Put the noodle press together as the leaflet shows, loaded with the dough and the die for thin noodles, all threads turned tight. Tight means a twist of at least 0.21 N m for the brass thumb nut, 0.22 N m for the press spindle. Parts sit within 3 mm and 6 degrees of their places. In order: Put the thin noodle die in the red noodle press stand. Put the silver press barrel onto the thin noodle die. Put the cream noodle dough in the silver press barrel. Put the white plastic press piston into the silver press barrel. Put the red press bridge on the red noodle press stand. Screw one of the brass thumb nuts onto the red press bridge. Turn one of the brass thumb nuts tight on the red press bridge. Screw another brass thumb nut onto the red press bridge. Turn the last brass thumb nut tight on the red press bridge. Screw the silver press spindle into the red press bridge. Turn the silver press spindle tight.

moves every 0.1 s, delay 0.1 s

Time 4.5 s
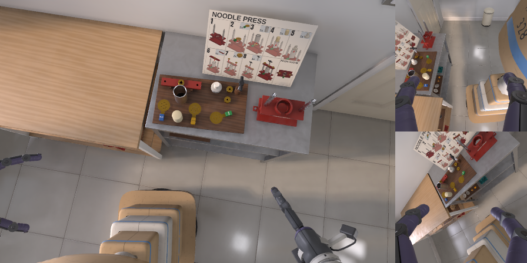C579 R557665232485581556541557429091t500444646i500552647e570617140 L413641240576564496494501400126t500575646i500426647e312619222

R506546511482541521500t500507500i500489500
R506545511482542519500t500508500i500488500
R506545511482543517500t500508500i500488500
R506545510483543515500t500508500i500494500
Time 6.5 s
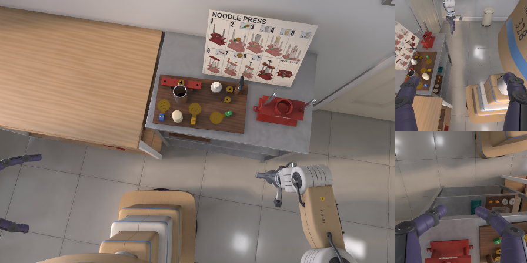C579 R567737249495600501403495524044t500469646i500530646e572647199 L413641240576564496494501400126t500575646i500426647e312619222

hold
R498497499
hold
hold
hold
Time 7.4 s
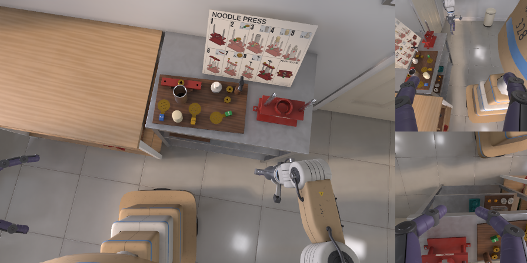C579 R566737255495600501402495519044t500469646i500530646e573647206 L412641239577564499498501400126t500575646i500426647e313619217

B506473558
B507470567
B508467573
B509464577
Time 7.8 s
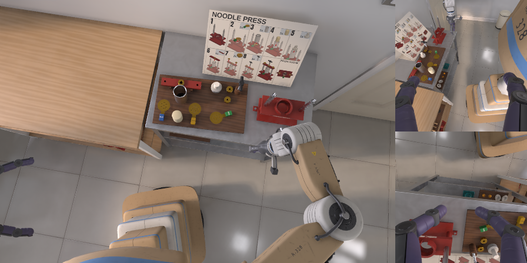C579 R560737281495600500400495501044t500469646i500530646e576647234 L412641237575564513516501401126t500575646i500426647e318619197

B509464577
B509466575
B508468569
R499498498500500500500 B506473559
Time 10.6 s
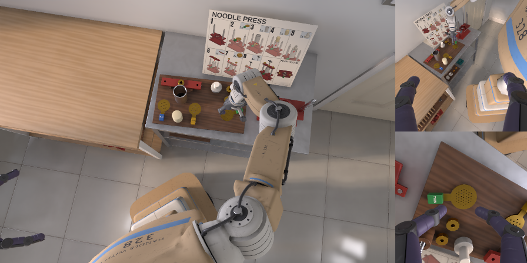C579 R535768321495600498405495468044t500469646i500530646e555664283 L412641233567564537547501412126t500575646i500426647e335619165

R448498482500492500500
R448498482500492500500
R451499483500493500500
R456499484500494500500
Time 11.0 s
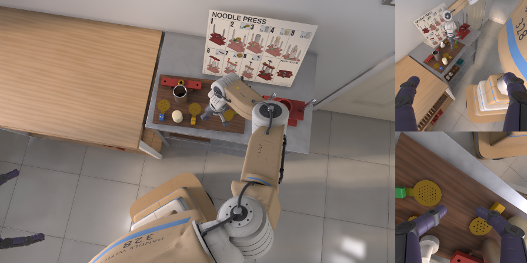C579 R514768314495600498409495458044t500469646i500530646e548666284 L411641233567564536547501412126t500575646i500426647e335619165

R473498490500496500500
R490498495
hold
R501499499
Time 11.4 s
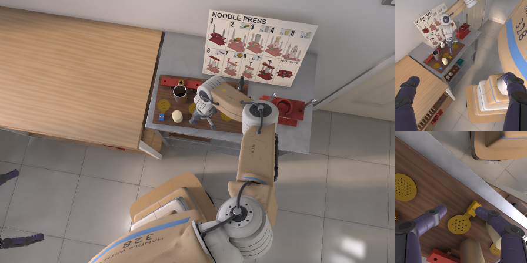C579 R507768312496600498411495455044t500469646i500530646e545667284 L411641233567564537547501412126t500575646i500426647e335619165

B500499500
B502491495
B505477485
B507462476
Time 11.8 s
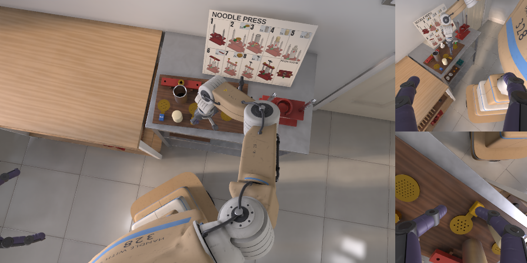C579 R512767313496600498410496457044t500469646i500530646e549667286 L414641235568564536545501411126t500575646i500426647e338619171

B509451469
B510447467
B510450469
B508458474
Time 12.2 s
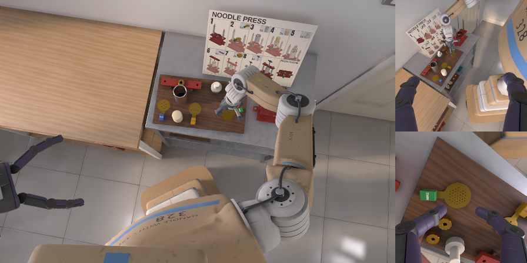C579 R541769324495600498407494465044t500469646i500530646e574667292 L437641256570565529537501407126t500575646i500426647e353619196

B506472482
B502488492
R496496497
hold
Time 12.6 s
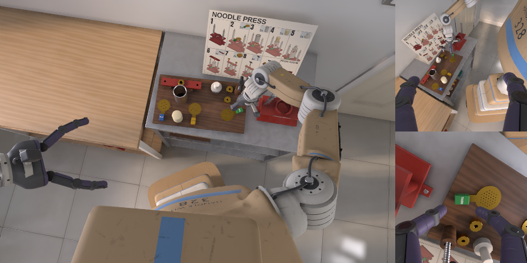C579 R550768326495600498405495468044t500469646i500530646e583667293 L444641260572564527534501406126t500575646i500426647e359620203

hold
hold
hold
hold
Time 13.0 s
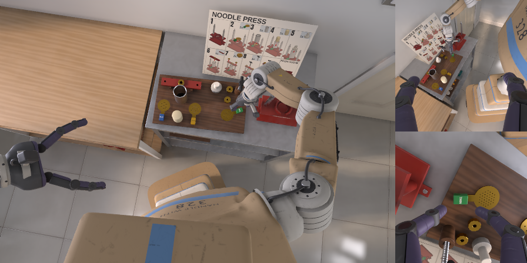C579 R550768326495600498405495468044t500469646i500530646e583667294 L444641261572564527534501406126t500575646i500426647e359619204

hold
R498512497
R498526497
R499529498
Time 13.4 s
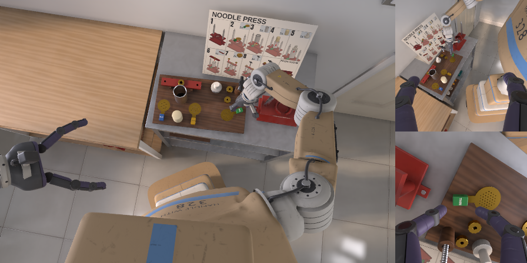C579 R549773325495600498405495468044t500469646i500530646e580670293 L444641261572564527534501406126t500575646i500426647e359619204

R500521499
R500510499
R500502498
hold
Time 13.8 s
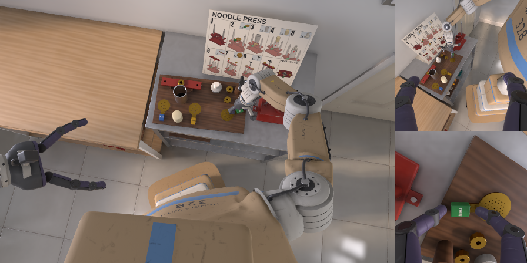C579 R549779325495600498406495468044t500469646i500530646e576673292 L444641261572564527534501406126t500575646i500426647e359619204

Rt500505500i500496500
hold
Rt500505500i500496500
Rt500505500i500496500
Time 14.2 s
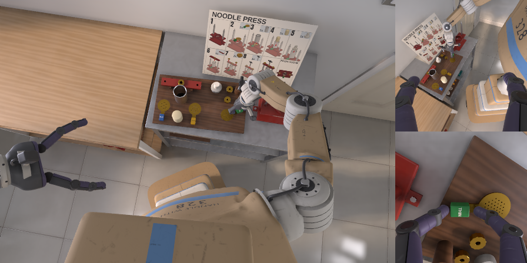C579 R549779325495600498405495468035t500474646i500526646e576673292 L444641261572564527534501406126t500575646i500426647e359619204

Rt500505500i500496500
Rt500505500i500496500
Rt500505500i500496500
Rt500501500i500499500
Rt500510496i500485495
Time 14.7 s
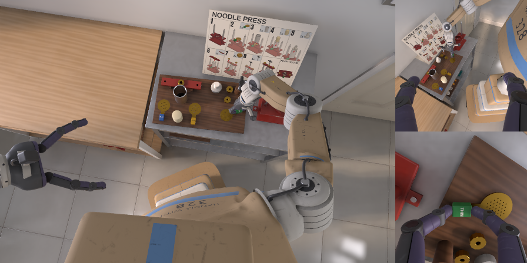C579 R549779325495600498405495468025t500480646i500522646e576673292 L444641261572564527534501406126t500575646i500426647e359619204

Rt500520491i500470487
Rt500527486i500461479
Rt500526487
Rt500526487
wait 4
R501499498
hold
hold
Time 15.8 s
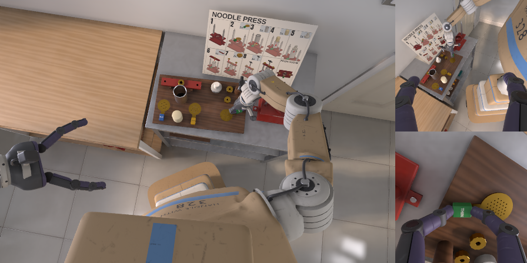C579 R549780325495600498405495468023t500481645i500521646e576673292 L444641261572564527534501406126t500575646i500426647e359619204

R501498499
hold
R501497499
R500489498
R501481497500502500500
R508473488500515500500
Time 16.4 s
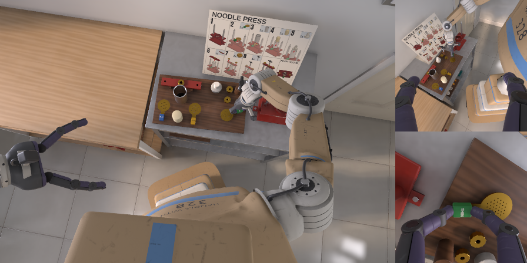C579 R550776325495600498405495469023t500481645i500521646e579672292 L444641261572564527534501406126t500575646i500426647e359619204

R516467478500530499500
R524466468499541499500
R528468463499545499500
R530470460499547500500
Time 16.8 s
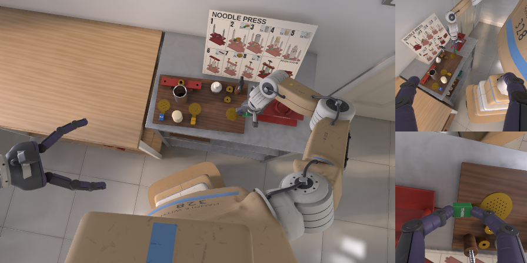C579 R558763314497600501402497520023t500481645i500521646e598666285 L444641261572564527534501406126t500575646i500426647e359619204

R529471460500547500500
R529470459500547500500
R530471461500548500500
R536476470499548501500
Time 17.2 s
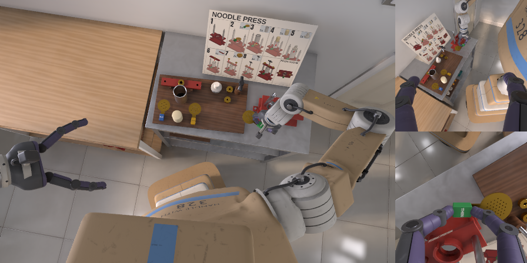C579 R571752299499600504435496576023t500481645i500521646e614655275 L444641261572564527534501406126t500575646i500426647e359619204

R541483483500548501500
R539497506501547501500
R534510527501545501500
R527518537501534501500
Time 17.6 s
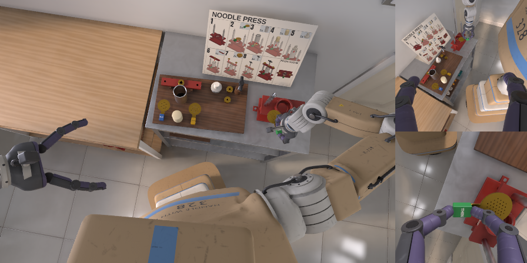C579 R586750300500600505496495600023t500481645i500521646e619645271 L444641260572564527534501406126t500575646i500426647e359619204

R519517535501521501500e490517509
R510510521501510500500
hold
hold
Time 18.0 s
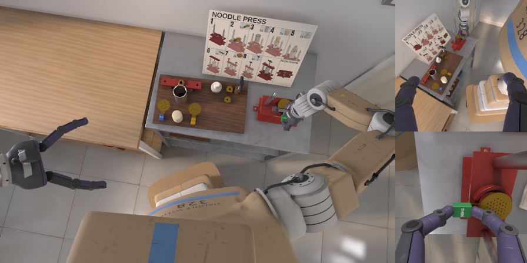C579 R592756310501600505516495599023t500482645i500521646e617650273 L444641261572564527534501406126t500575646i500426647e359619204

hold
R499501498502500500500
R499504498503501500500
R500506498
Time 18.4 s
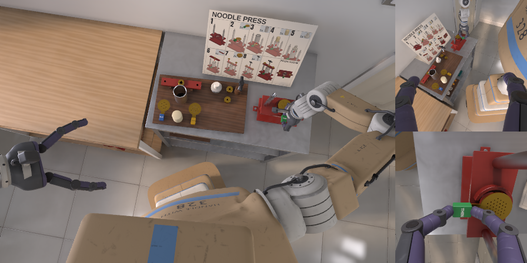C579 R591757309501600507516493598023t500482645i500521646e617650273 L444641261572564527534501406126t500575646i500426647e359619204

R500506499t500525488i500461478
R499506499
R499506498
R500506498
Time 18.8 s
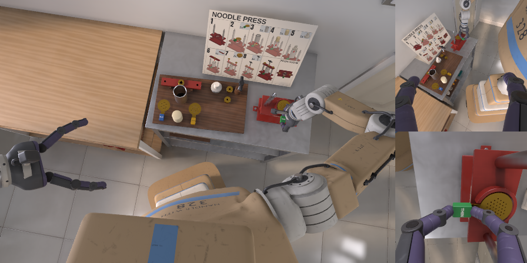C579 R591760310501600507517493598023t500481645i500521646e616652273 L444641261572564527534501406126t500575646i500426647e359619204

R500506498
R499503498
hold
hold
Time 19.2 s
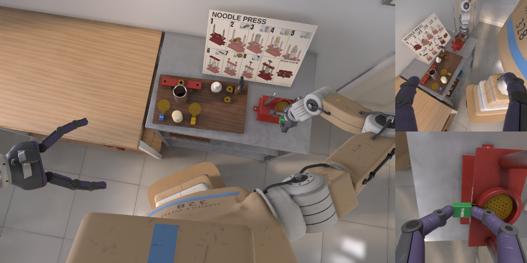C579 R591762309501600507517493598023t500482645i500521646e616654273 L444641261572564527534501406126t500575646i500426647e359619204

Rt500519492i500469486
Rt500507498i500489497
Rt500499500i500501500
Rt500497500i500503500
R500499499t500495500i500504500
Rt500492500i500504500
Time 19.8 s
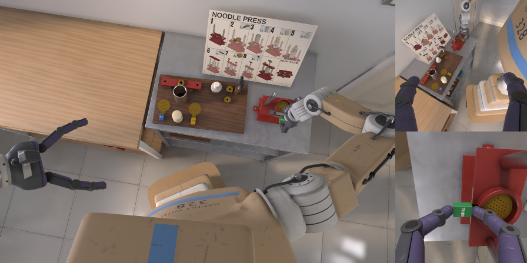C579 R591762309501600507517493598029t500479645i500525647e616654273 L444641261572564527534501406126t500575646i500426647e359619204

Ri500504500
Ri500502500
Rt500499501
hold
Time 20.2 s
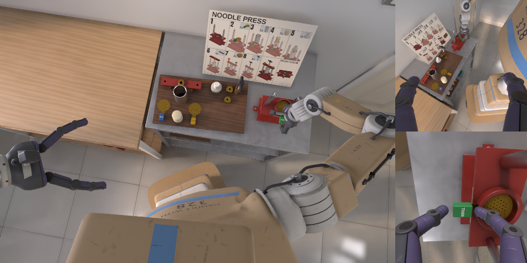C579 R592762309501600507517493598040t500472646i500529647e615654273 L444641261572564527534501406126t500575646i500426647e359619204

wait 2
R499490499
R497482498t500494500i500505500
R485477498503504502500t500482500i500517500
R470480496506507505500
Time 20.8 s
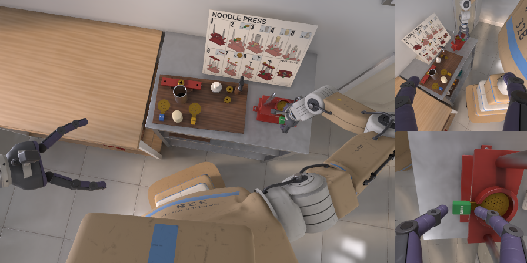C579 R591758309501600508517492598046t500468646i500531647e617650273 L444641261572564527534501406126t500575646i500426647e359619204

R457488495509510508500i500512500
R450495495511512509500
R446499495511513511500
R446500495511513512500
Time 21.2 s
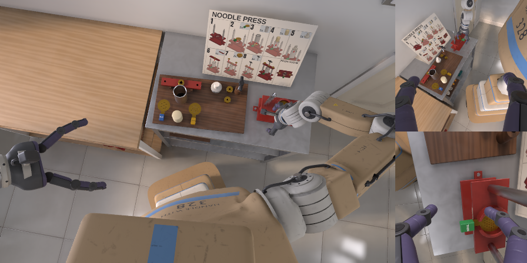C579 R572754308492597522533482593075t500454646i500545647e617652271 L444641261572564527534501406126t500575646i500426647e359619204

R446501495511513512500
R447501496510512512500
R445501499510512513500e486532496
R446500504510511514500
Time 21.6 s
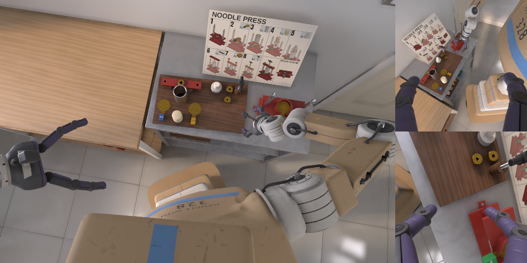C579 R550755307481591537553478582075t500454646i500546647e612664270 L444641261572564527534501406126t500575646i500426647e359619204

R447500509510511515500
R449501512509511515500
R448501516509511515500
R451501519509510515500
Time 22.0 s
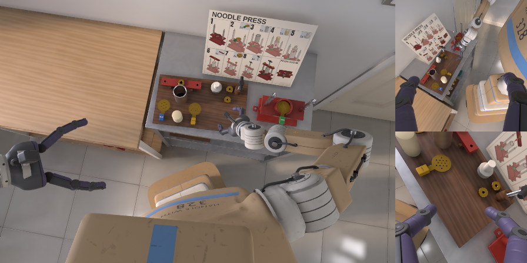C579 R528755312471581551570481569075t500454646i500546647e602680266 L444641261572564527534501406126t500575646i500426647e359619204

R452501521509509516500e462533495
R452501522509509516500e459529497
R452500522509509516500e456526497
R452500523508508516500
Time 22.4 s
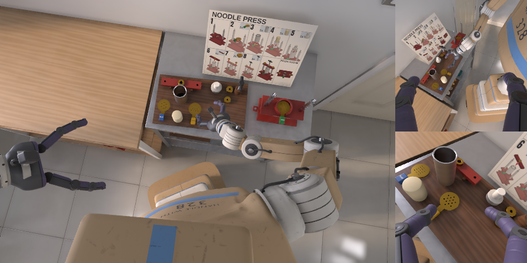C579 R507756321462567564582492557075t500454646i500546647e586692264 L444641261572564527534501406126t500575646i500426647e359619204

R454500522506505511500
R461499519503502506500
R476499511
R492499504
